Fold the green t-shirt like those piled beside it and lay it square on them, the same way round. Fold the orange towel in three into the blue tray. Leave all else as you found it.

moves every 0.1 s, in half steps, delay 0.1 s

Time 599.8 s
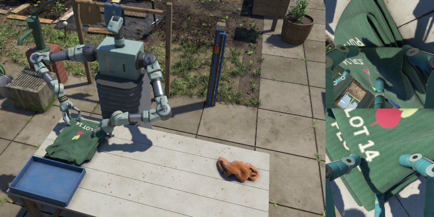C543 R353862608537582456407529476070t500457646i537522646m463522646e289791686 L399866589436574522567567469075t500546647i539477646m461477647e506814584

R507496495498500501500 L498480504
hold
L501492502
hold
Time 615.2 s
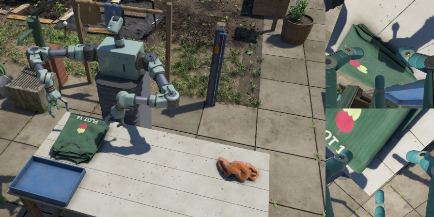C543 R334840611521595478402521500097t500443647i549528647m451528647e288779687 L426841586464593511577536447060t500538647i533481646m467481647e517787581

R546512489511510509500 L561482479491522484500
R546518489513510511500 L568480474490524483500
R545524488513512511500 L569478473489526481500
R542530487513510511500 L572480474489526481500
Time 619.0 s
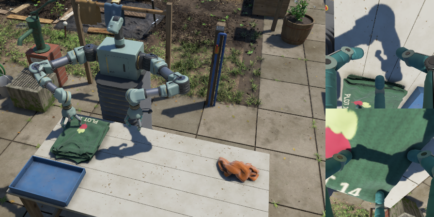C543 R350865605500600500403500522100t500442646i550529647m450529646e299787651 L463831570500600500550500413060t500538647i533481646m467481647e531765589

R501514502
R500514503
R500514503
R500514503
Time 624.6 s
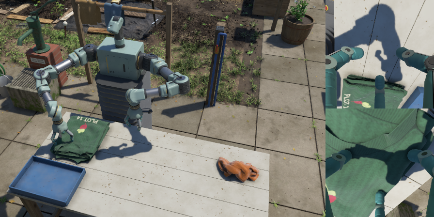C543 R344865571500600500403500523100t500442646i550529646m450530646e313787632 L463831570500600500550500413060t500538647i533481646m467481647e531765589

R500512503
R501512502
R502514503
R501514504
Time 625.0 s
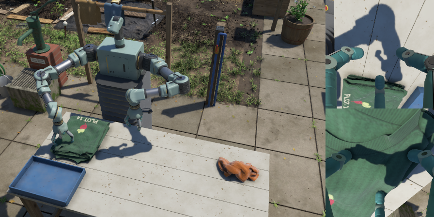C543 R344867571500600500403500523100t500442646i550529646m450529646e313788632 L463831570500600500550500413060t500538647i533481646m467481647e531765589

R500514503t500500501m500499501
R500516503
R500516503i500501500
R500498503
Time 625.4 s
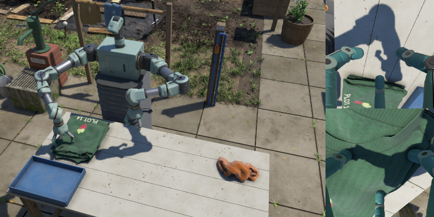C543 R344869571500600499403500523100t500442647i550529646m450529647e313790632 L463831570500600500550500413060t500538647i533481646m467481647e531765589

Rm499500500
hold
R500498503
hold
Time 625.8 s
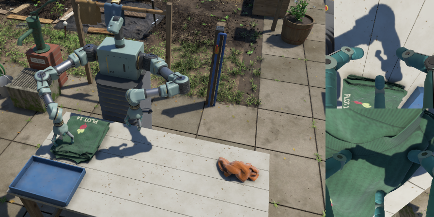C543 R344869571500600500403500523100t500442647i550529646m450529647e313789632 L463831570500600500550500413060t500538647i533481646m467481647e531765589

hold
R500494503
R500470503
R500440503
R500408503
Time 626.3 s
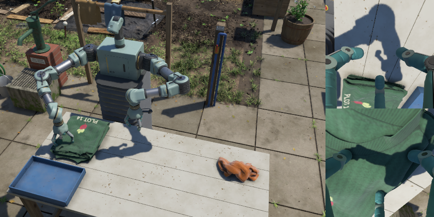C543 R344867571500600500403500523100t500442647i550529646m450529647e313789632 L463831570500600500550500413060t500538647i533481646m467481647e531765589

R501394502
R501418502
R500454503
R500484503
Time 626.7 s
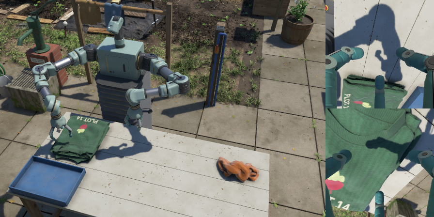C543 R344852571500600499403500523100t500442647i550529646m450529647e312780633 L463831570500600500550500413060t500538647i533481646m467481647e531765589

hold
hold
hold
R500490503500502500500t500508500i493495500m507496500
R501482504t500512500i489494500m511494500
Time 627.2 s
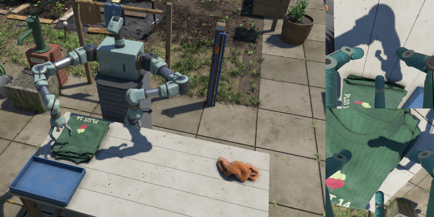C543 R344851571500600500403500523100t500442647i550529646m450529647e312779633 L463831570500600500550500413060t500538647i533481646m467481647e531765589

R499468506499506498500i489494500m510494500
R497458507499510498500t500506499i490494500m511494500
R495446511500514500500t500507499i495497500m505497500
R494438516500516500500t500504500i496497500m505498500
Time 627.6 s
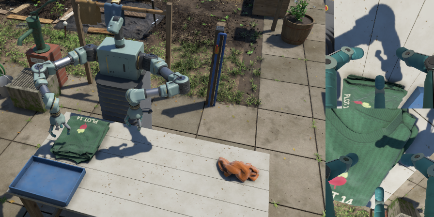C543 R344847571500600499403500526075t500454647i539523646m461522647e311777634 L463831570500600500550500413060t500538647i533481646m467481647e531765589

R491432526500518500500t500504500i496498500m504498500
R487432534500520500500t500505500
R481434545500520500500t500509499i490494498m510494498
R477440553502520499500t500502500i499499500m501499500
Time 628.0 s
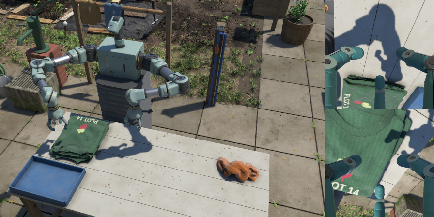C543 R342837575500600499406500535063t500460646i534520647m466520647e309771637 L463831570500600500550500413060t500538647i533481646m467481647e531765589

R472446564502522499500m499501500
R469454571502522499500
R467464575500520500500t500499500
R467470575500518500500
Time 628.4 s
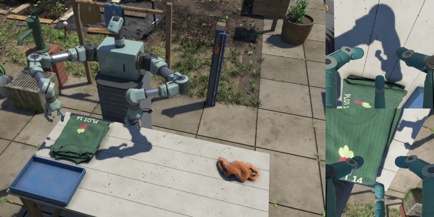C543 R338828584500600500412501547059t500462646i532518646m468519646e303766646 L463831570500600500550500413060t500538647i533481646m467481647e531765589

R469478574500516500500
R473484566502514499500
R478490552503510500500
R485492538503506500500
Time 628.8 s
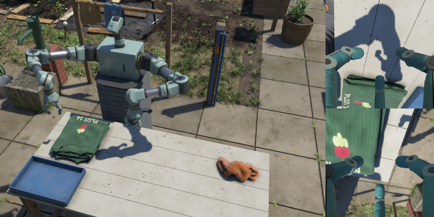C543 R333824597501600499417501556060t500462646i533519647m468519646e296765659 L463831570500600500550500413060t500538647i533481646m467481647e531765589

R491496521501504502500
R498496511500502500500
R501498504
hold
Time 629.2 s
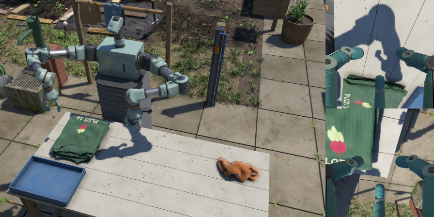C543 R331824601500600500418500558060t500462646i533519647m468519646e295765662 L463831570500600500550500413060t500538647i533481646m467481647e531765589

hold
B500501500
B500505500
B500511500
B499518500
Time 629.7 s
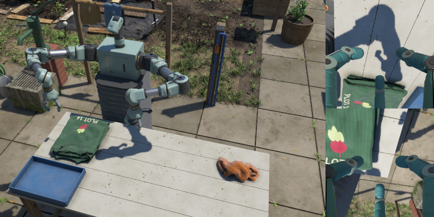C543 R331824601501600500418501558060t500462646i533519647m468519646e296765662 L463831570500600500550500413060t500538647i533481646m467481647e531765589

B499524500
B499530500
B499535500
B498540500
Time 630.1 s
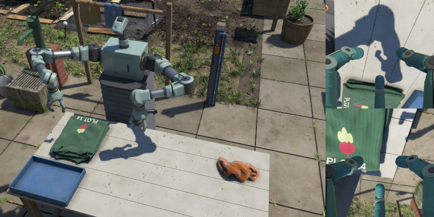C543 R341824599501600500418501558060t500462646i533519647m468519646e305765659 L472831568500600500550500413060t500538647i533481646m467481647e541765587

B498545500
B498550500
B498555500
B498559500
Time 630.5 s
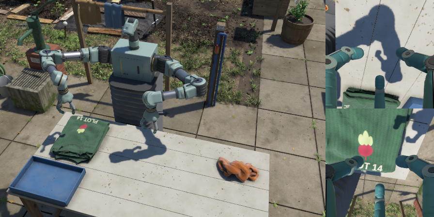C543 R358824594501600500418501558060t500462646i533519647m468519646e322765655 L490831564500600500550500413060t500538647i533481646m467481647e558765582

B498562500
B497565500
B497568500
B497571500
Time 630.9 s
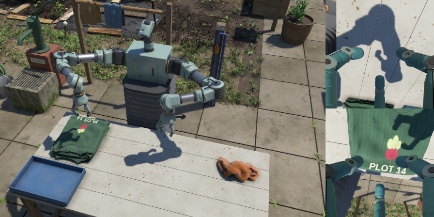C543 R383824588501600500418500557060t500462646i533519647m468519646e347765649 L515831558500600500550500413060t500538647i533481646m467481647e583765577

B498573500
B497574501
B497575501
B497576500
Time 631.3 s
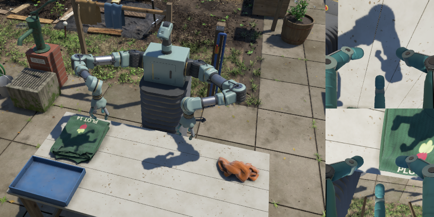C543 R412824582501600500418501558060t500462646i533519647m468519646e376765643 L544831551500600500550500413060t500538647i533481646m467481647e612765570

B498575500
B497574500
B497573500
B497572500
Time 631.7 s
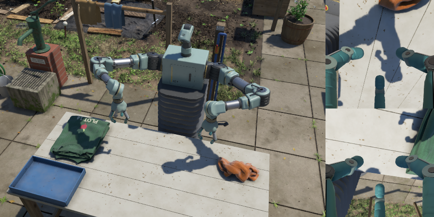C543 R443824574500600500418500557060t500462646i533519647m468519646e407765635 L575831544500600500550500413060t500538647i533481646m467481647e642765563

B498570500
B497567500
B498564500
B498561500
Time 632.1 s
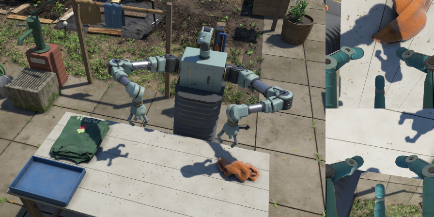C543 R475824567500600500418500557060t500462646i533519647m468519646e441765627 L606831537499600500550500413060t500538647i533481646m467481647e677765555

B498557500
B498552500
B498548500
B498543500
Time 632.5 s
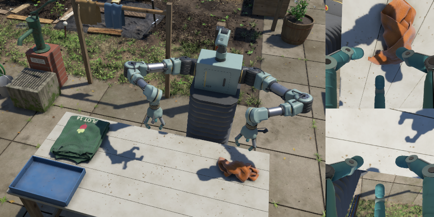C543 R497823562500600500418500557060t500462646i533519647m468519646e463765622 L629831531499600500550500413060t500538647i533481646m467481647e699765550

B498538500
B499532500
B499526500
B499520500
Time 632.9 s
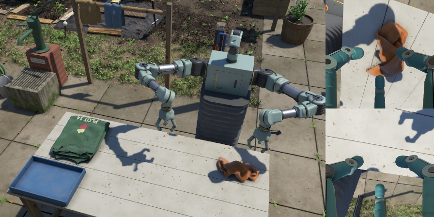C543 R511823559500600500418500557060t500462646i533519647m468519646e474765620 L642831528499600500550500413060t500538647i533481646m467481647e710765547

B500515500
B500509500
hold
hold
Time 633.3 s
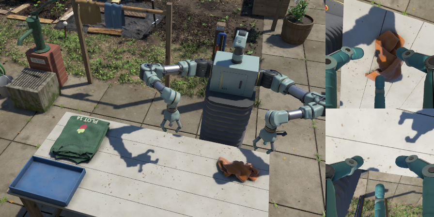C543 R517824557500600500418500558060t500462646i533519647m468519646e481765618 L649831527499600500550500413060t500538647i533481646m467481647e716765545

hold
R504498502500502500500t500504500i496498500m504497500
R512498499500504500500
R523500498500508500500t500504500m503498500
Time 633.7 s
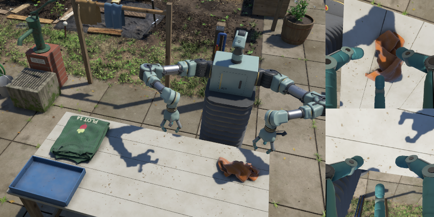C543 R517824557501600500418501558058t500463646i532518647m468519646e481765618 L648831527500600500550500413060t500538647i533481646m467481647e716765546

R532502497500510500500t500507498i490494497m509495497
R544502496500514500500t500501500i499500500m501500500
R551504493500518500500t500507498i491495497m509495497
R560506492500522500500t500498501i504502501m496502501
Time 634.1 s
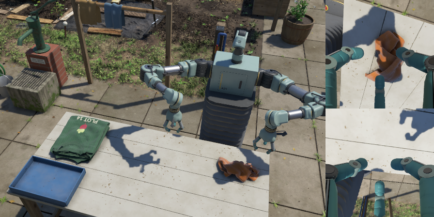C543 R521824556501600500421500562043t500469645i525514645m475514645e482766615 L649831527500600500550500413060t500538647i533481646m467481647e716765546

R569510490500526500500
R576510490500530500500m495503502
R581512489500532500500
R585514489500536500500
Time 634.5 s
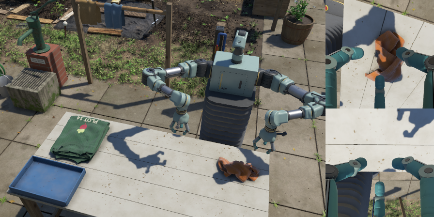C543 R532826554500600500431500572048t500468646i527516646m472516646e485767608 L648831527500600500550500413060t500538647i533481646m467481647e716765546

R587518488500538500500
R588522486500540500500
R590524488499540498500
R590526488499542498500
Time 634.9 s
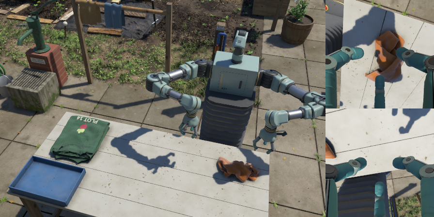C543 R546829552500600500448500585050t500467646i528516646m472516646e492770597 L649831527500600500550500413060t500538647i533481646m467481647e716765546

R590528488499542498500
R587530488500544500500
R584532490500546500500
R579536491500546500500
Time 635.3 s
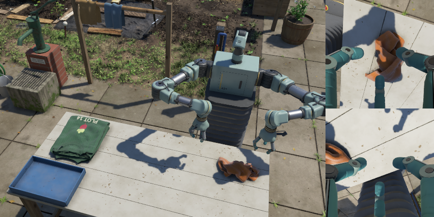C543 R561834549501600500470500595050t500467646i528516646m472516647e501775586 L649831527500600500550500413060t500538647i533481646m467481647e716765546

R576538490500546500500
R572540491500544500500
R567540491498544501500
R561542493497544500500
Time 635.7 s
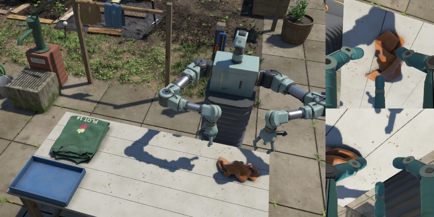C543 R575841546500600501499499600050t500467646i528516646m472516647e513783576 L649831527500600500550500413060t500538647i533481646m467481647e717765546

R557542494499542498500
R551542496499542498500
R547542496500540500500
R540542498500538500500
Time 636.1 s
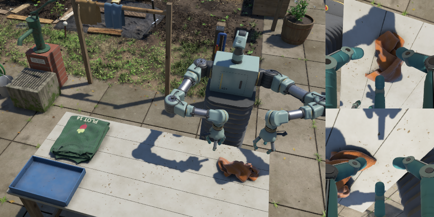C543 R584848545500600500520500598050t500467646i528516646m472516647e519789573 L649831527500600500550500413060t500538647i533481646m467481647e717765546

R535540497500534500500
R530538498500532500500
R526536499500530500500
R523534498500526500500
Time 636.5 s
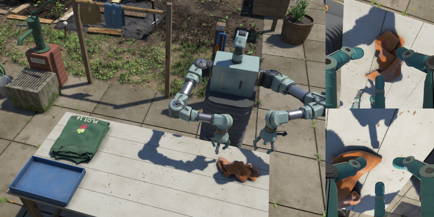C543 R591856544500600500542500591050t500467646i528516646m472516647e526797570 L649831527500600500550500413060t500538647i533481646m467481647e717765546

R520530501499524498500
R516524501497520500500
R511520502497516500500
R506512501500512500500
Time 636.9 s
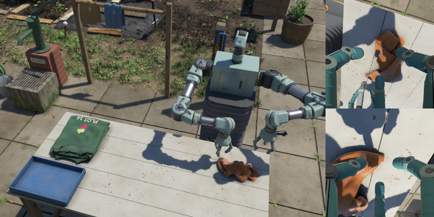C543 R594861543500600500553500585050t500467646i528516646m472516647e529801570 L649831527500600500550500413060t500538647i533481646m467481647e716765546

R504508502500508500500
hold
R501500502
hold
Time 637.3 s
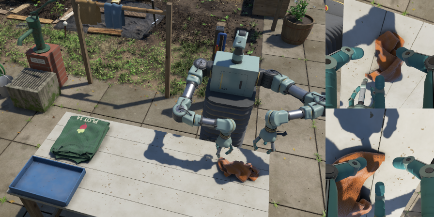C543 R595863543500600500558500582050t500467646i528516646m472516646e530803570 L649831527500600500550500413060t500538647i533481646m467481647e716765546

hold
R500504503
R500510503
R501520502
R500528500
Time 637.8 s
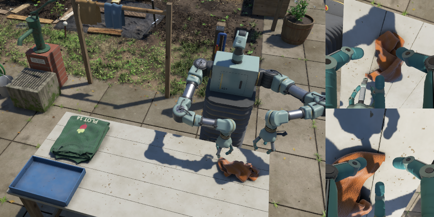C543 R595864543500600500558500582050t500467646i528516646m472516647e530804570 L649831527500600500550500413060t500538647i533481646m467481647e716765546

R503538500
R503542500
R503542500
R502538499
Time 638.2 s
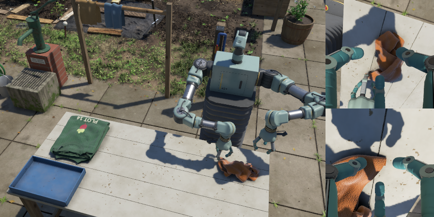C543 R596870543500600500558500582050t500467646i528516646m472516647e531807571 L649831527500600500550500413060t500538647i533481646m467481647e716765546

R501530502500500500500
R501522502
R500512503
hold
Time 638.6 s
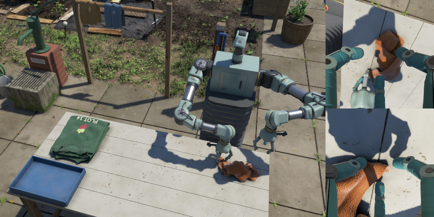C543 R596876542500600500558500582050t500467646i528516646m472516647e533811571 L649831527500600500550500413060t500538647i533481646m467481647e716765546

hold
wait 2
R500500503
R500502503
R500504503t500500501
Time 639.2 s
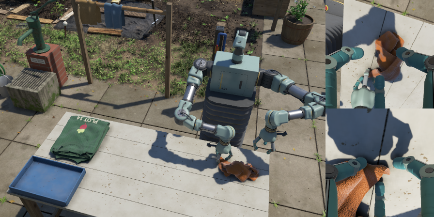C543 R596876542500600500558500582050t500467646i528516646m472516647e533812572 L649831527500600500550500413060t500538647i533481646m467481647e716765546

R498504501
Rt500499501
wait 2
Rt500505500i497498500m504498500
hold
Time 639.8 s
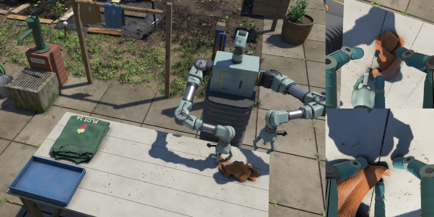C543 R596877542500600499558501582049t500468647i528516646m472516647e533812572 L649831527500600500550500413060t500538647i533481646m467481647e716765546

Rt500505500i497498500m504498500
Rt500505500i497498500m504497500
Rt500505500i497498500m504497500
Rt500505500i497498500m504497500
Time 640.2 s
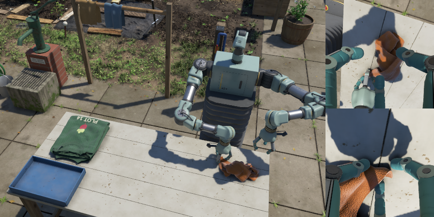C543 R596877542500600499558501582038t500474646i524514646m477513647e533812572 L649831527500600500550500413060t500538647i533481646m467481647e716765546

Rt500505500i497498500m504498500
R499504506t500505500i497498500m504498500
Rt500504500i497498500m505498500
R499502506t500504500i496498500m505497500
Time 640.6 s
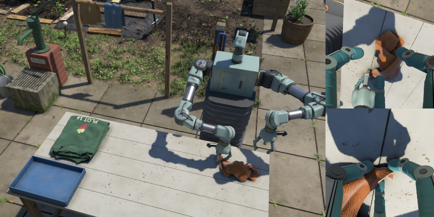C543 R596877542500600499558501582027t500480646i520511646m482511647e533812572 L649831527500600500550500413060t500538647i533481646m467481647e716765546

Rt500504501m505497500
Rt500504500i496498500m505497499
R499504506t500505500i496498500m506497499
Rt500505500i496498500m505497499
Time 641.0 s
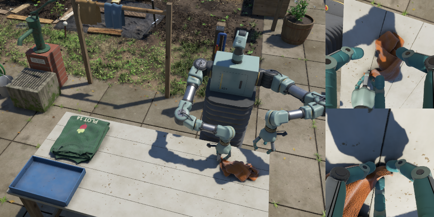C543 R596877542500600499558501582019t500484647i517510646m486508647e533812572 L649831527500600500550500413060t500538647i533481646m467481647e716765546

Rt500504500i496498500m505497500
R499502506t500499500i496498500m505497500
Ri496498500m505496499
Rt500498500i495497500m506496499
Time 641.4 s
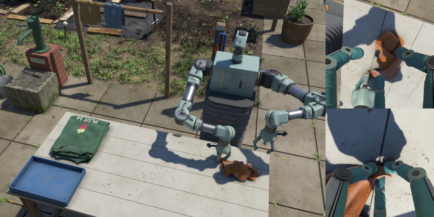C543 R596877542500600499558501582012t500486646i513508647m489507648e533812572 L649831527500600500550500413060t500538647i533481646m467481647e716765546

Ri495497500m507496499
Ri495497500m503498499
Ri494497499m502499498
Ri493497499
Ri493497499
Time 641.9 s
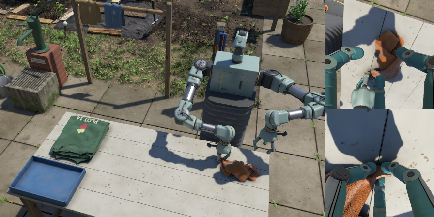C543 R597877542500600500558500582009t500485646i510504648m490505648e533812572 L649831527500600500550500413060t500538647i533481646m467481647e716765546

Ri496499498m503499498
Rt500511495i484491489m518491489
Rt500523487i470484474m532483475
Rt500531479i462479460m541478460
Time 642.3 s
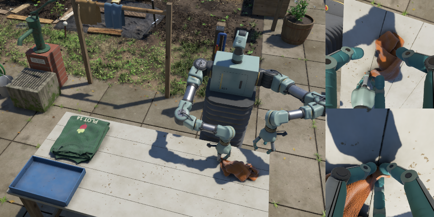C543 R596877542500600500558500582004t500487645i506502647m490504647e533812572 L649831527500600500550500413060t500538647i533481646m467481647e716765546

Rt500528480i464481462m540480461
R498502504i465483464
hold
hold
hold
hold
hold
hold
hold
R498504504
hold
hold
R498502504
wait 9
R498504504
hold
hold
R497498502
R497492502
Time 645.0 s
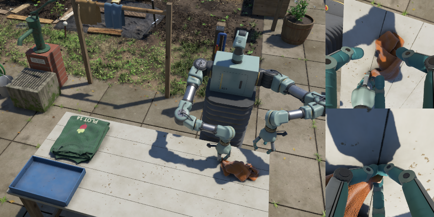C543 R596877542500600500558500582000t500490644i504499645m489503647e533812572 L649831527500600500550500413060t500538647i533481646m467481647e716765546

R497480500
R496466498
R497452495m540480462
R497444495
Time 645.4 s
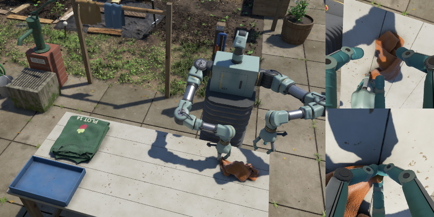C543 R596874542500600500558500582000t500490644i504499645m490502647e532810571 L649831527500600500550500413060t500538647i533481646m467481647e716765546

R495438493
R495434493
R495430493502500499500
R494430495
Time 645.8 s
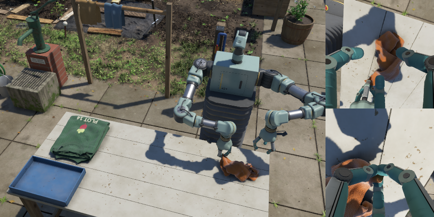C543 R596864540500600500558500582000t500490644i504499645m490502647e531804569 L649831527500600500550500413060t500538647i533481646m467481647e716765546

R494430495500500500500
R493428493
R491424494496500501500
R488420494494500499500
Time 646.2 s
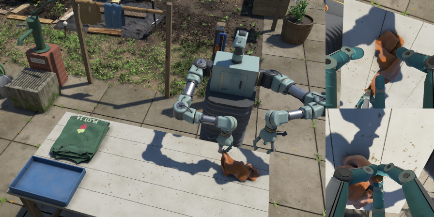C543 R595853539500600500558500582000t500490644i504499645m490502647e531796568 L649831527500600500550500413060t500538647i533481646m467481647e716765546

R485416493490500497500
R484412494489500498500
R482410496488500496500
R481406494486500498500
